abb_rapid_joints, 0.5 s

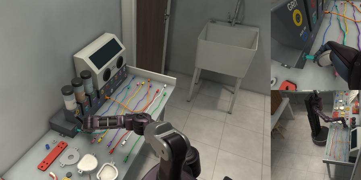R joints 73 25 -84 63 43 -67 142, 689 -146 39, 51 41 -76, 22 -91 -34, 0, tips 9 39 102, 12 53 106, 6 37 54, -8 34 49, -18 35 43. Torso joints 664. Base. Camera -97 304 1012, 51 -60 -62, -76 -65 0
MoveAbsJ [73.0,24.6,-83.7,63.2,42.8,-67.5,141.8], vmax, fine, tool0;
g_MoveTo 0.0;
Set_thumb [9.3,38.7,102.3];
Set_index [12.5,53.5,106.2];
Set_middle [5.5,37.5,53.7];
Set_ring [-8.0,33.9,48.6];
Set_little [-18.1,34.5,43.3];
Set_torso [664.3];
Set_base [0.0,0.0,0.0];

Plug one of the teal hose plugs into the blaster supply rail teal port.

MoveAbsJ [73.5,20.6,-83.2,57.5,43.1,-65.5,139.7], vmax, fine, tool0;
Set_thumb [15.3,58.0,91.7];
Set_index [18.6,23.6,91.9];
Set_middle [5.6,37.7,52.5];
Set_ring [-9.0,35.6,46.9];
Set_little [-17.7,34.0,43.7];
